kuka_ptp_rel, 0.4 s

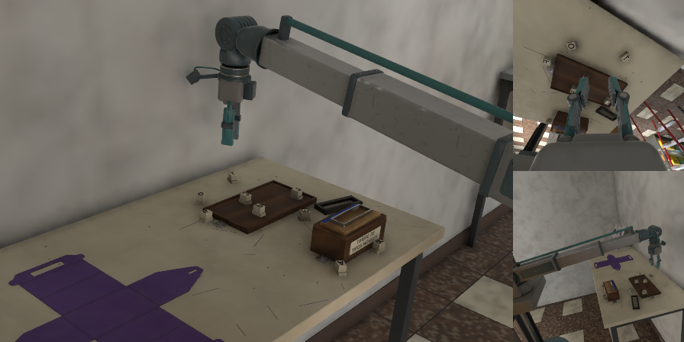R joints 5 97 270 215 0 -97 -33, 984 -83 144, 0 0 -100, 47 -88 0, 34. Torso joints 617. Base. Camera 19 989 659, 59 -71 -38, -75 -66 8

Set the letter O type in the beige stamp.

PTP_REL {A1 -1.87, A2 -1.50, A3 -0.8, A4 -0.5, A5 0.00, A6 1.52, A7 -0.64}
